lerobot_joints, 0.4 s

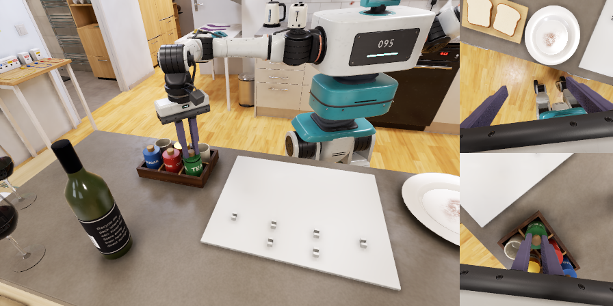R joints 85 105 -75 95 -88 100 -29, 278 -614 1023, 0 0 -100, 34 -94 0, 20. L joints 142 26 -113 86 -45 97 -127, 421 131 1235, 0 0 -100, 0 -100 0, 128. Torso joints 395. Base. Camera 866 -566 1445, -79 9 -60, 14 99 -5
{"right_j1.pos": 85.0, "right_j2.pos": 105.0, "right_j3.pos": -75.2, "right_j4.pos": 95.3, "right_j5.pos": -87.9, "right_j6.pos": 99.8, "right_j7.pos": -29.4, "right_grip.pos": 15, "left_j1.pos": 142.1, "left_j2.pos": 25.8, "left_j3.pos": -113.0, "left_j4.pos": 85.8, "left_j5.pos": -44.9, "left_j6.pos": 97.4, "left_j7.pos": -126.8, "left_grip.pos": 100, "t1.pos": 395.0, "forward.pos": 0.0, "left.pos": 0.0, "turn_left.pos": 0.0}

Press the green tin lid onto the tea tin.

{"right_j1.pos": 84.0, "right_j2.pos": 105.3, "right_j3.pos": -76.9, "right_j4.pos": 95.5, "right_j5.pos": -87.7, "right_j6.pos": 97.0, "right_j7.pos": -29.6, "right_grip.pos": 8, "left_j1.pos": 142.0, "left_j2.pos": 25.5, "left_j3.pos": -113.0, "left_j4.pos": 85.5, "left_j5.pos": -44.9, "left_j6.pos": 97.4, "left_j7.pos": -126.8, "left_grip.pos": 100, "t1.pos": 394.9, "forward.pos": 0.0, "left.pos": 0.0, "turn_left.pos": 0.0}
